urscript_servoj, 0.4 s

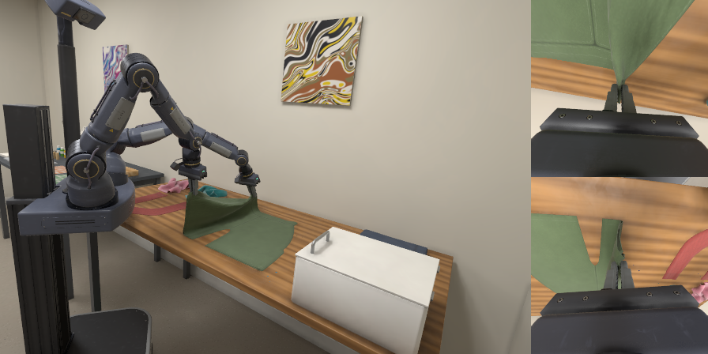R joints -9 31 9 115 -27 35 -7, 418 -76 193, 10 19 -98, -72 70 6, 5. L joints -15 78 -26 42 -10 44 54, 749 154 102, 39 16 -91, -60 80 -11, 7. Torso joints 593. Base. Camera 310 -1266 550, 32 92 -23, 95 -31 8
servoj([-0.1635, 0.5325, 0.1620, 2.0102, -0.4736, 0.6049, -0.1187]) # right
rq_move(243) # right
servoj([-0.2602, 1.3600, -0.4537, 0.7300, -0.1815, 0.7648, 0.9373]) # left
rq_move(239) # left
set_torso([0.593])
set_base([0.000, 0.000, 0.0000])

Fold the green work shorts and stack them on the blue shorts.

servoj([-0.0303, 0.4965, 0.1672, 1.8649, -0.3871, 0.7615, -0.2371]) # right
rq_move(239) # right
servoj([-0.2961, 1.3777, -0.4768, 0.7045, -0.1889, 0.7268, 0.9928]) # left
rq_move(238) # left
set_base([0.000, 0.000, -0.0001])
